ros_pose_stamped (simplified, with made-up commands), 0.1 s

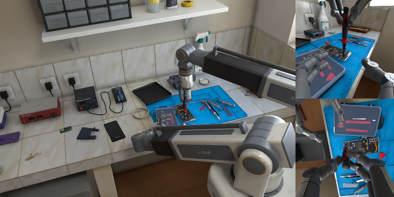R 571 179 144, 0 -1 -100, 100 -5 0, 6, tips 0 -13 145, 12 12 146, -12 10 146. L 530 244 66, 52 -83 -22, -85 -53 0, 69, tips 0 44 145, 12 -42 147, -12 -43 147. Camera -360 583 896, 79 -19 -59, -28 -96 -7
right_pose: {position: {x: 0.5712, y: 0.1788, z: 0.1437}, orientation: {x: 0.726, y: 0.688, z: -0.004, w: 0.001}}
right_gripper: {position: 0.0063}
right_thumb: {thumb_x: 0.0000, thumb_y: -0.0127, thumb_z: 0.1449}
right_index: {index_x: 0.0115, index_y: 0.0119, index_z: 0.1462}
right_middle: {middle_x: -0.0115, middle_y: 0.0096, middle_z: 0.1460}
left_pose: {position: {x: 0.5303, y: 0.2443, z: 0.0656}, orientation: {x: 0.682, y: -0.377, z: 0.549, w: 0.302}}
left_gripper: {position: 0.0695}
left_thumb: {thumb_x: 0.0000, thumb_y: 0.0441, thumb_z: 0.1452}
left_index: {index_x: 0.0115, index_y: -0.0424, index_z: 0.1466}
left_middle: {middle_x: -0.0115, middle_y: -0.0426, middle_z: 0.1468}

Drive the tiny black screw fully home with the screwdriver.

right_pose: {position: {x: 0.5694, y: 0.1805, z: 0.1424}, orientation: {x: 0.881, y: 0.473, z: -0.002, w: 0.002}}
right_gripper: {position: 0.0000}
right_thumb: {thumb_x: 0.0000, thumb_y: -0.0049, thumb_z: 0.1420}
right_index: {index_x: 0.0115, index_y: 0.0040, index_z: 0.1432}
right_middle: {middle_x: -0.0115, middle_y: 0.0053, middle_z: 0.1443}
left_pose: {position: {x: 0.5305, y: 0.2443, z: 0.0655}, orientation: {x: 0.682, y: -0.377, z: 0.549, w: 0.302}}
left_gripper: {position: 0.0697}
left_thumb: {thumb_x: 0.0000, thumb_y: 0.0443, thumb_z: 0.1452}
left_index: {index_x: 0.0115, index_y: -0.0428, index_z: 0.1466}
left_middle: {middle_x: -0.0115, middle_y: -0.0425, middle_z: 0.1467}
